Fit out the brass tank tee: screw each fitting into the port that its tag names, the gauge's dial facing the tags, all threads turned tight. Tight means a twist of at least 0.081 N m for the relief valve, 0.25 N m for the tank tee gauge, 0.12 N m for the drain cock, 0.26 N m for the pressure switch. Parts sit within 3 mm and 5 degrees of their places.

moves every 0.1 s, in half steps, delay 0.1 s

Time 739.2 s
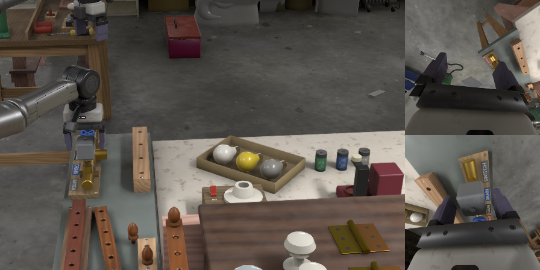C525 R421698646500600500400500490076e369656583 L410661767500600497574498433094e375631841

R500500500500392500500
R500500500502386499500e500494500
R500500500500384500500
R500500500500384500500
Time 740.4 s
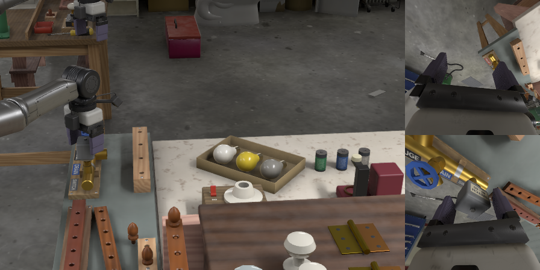C525 R421698646500600500588500453076e369655583 L410661767500600497574498433094e375631841

R500500500500384500500e500496500
R500500500500384500500
R500500500500384500500
R500500500500384500500
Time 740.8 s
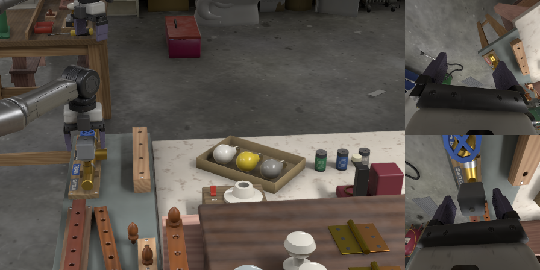C525 R421698646500600500593500538076e369654583 L410661767500600497574498433094e375631841

R500500500500384500500e499494498
R500500500500386500500
R500500500498390501500
R500500500498402501465
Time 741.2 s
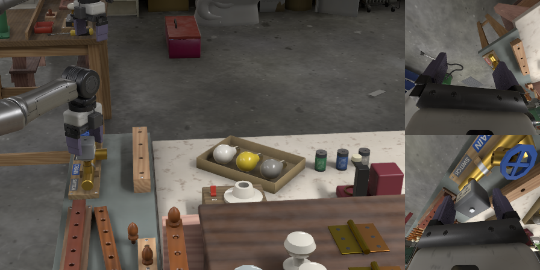C525 R421698646500600500532500595076e369654583 L410661767500600497574498433094e375631841

R500500500500438500500
R500500500500474500500
hold
hold
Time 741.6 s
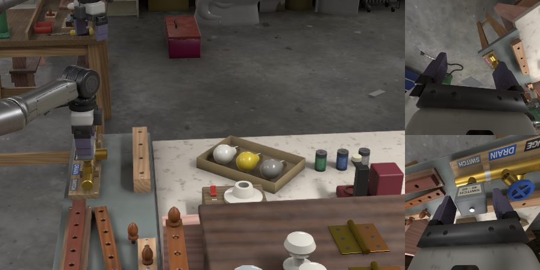C525 R421698646500600500493500600069e369654583 L410661767500600497574498433094e375631841

hold
hold
hold
hold
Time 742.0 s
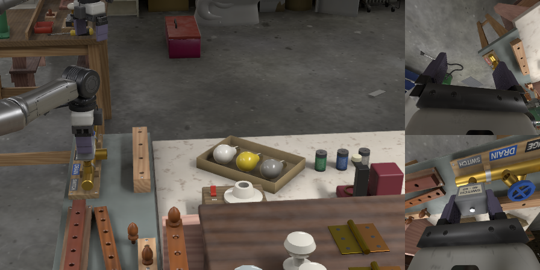C525 R421698646500600500493500600052e369654583 L410661767500600497574498433094e375631841

R501500502500542500500
R501500502500586500500
R501500502502608499500e500494500
R501500502502614499500
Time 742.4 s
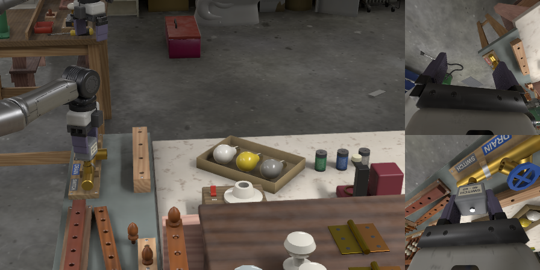C525 R421698646500600500534500594052e369654583 L410661767500600497574498433094e375631841

R501500502502616499500
R501500502500616500500
R501500502499616498500
R501500502499616498500
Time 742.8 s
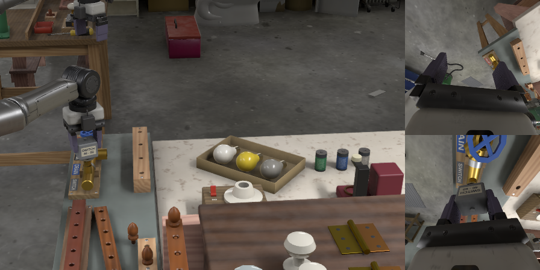C525 R421698646500600500594501535052e369654583 L410661767500600497574498433094e375631841

R501500502499616498500
R501500502499616498500e500498500
R501500502499616498500
R501500502499616498500
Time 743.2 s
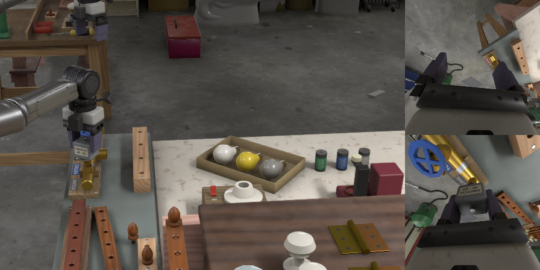C525 R421698646499600500587501450052e369655583 L410661767500600497574498433094e375631841

R501500502499616498500
R501500502499616498500
R501500502499616498500e499496498
R501500502497616499500
